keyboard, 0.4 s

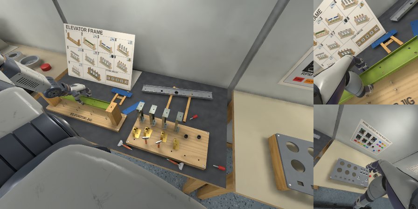R 581 142 -54, 0 100 0, 56 0 83, 96, tips 15 -12 123, 21 106 124, 4 106 125, -13 107 122, -28 104 102. L -417 616 519, 0 100 1, -30 1 -95, 40, tips 15 -19 124, 24 -73 125, 6 -74 125, -10 -42 56, -22 -42 51. Base. Camera 699, 0 79 62, 100 0 0

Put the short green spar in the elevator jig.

L> a12 f19 s34 x15
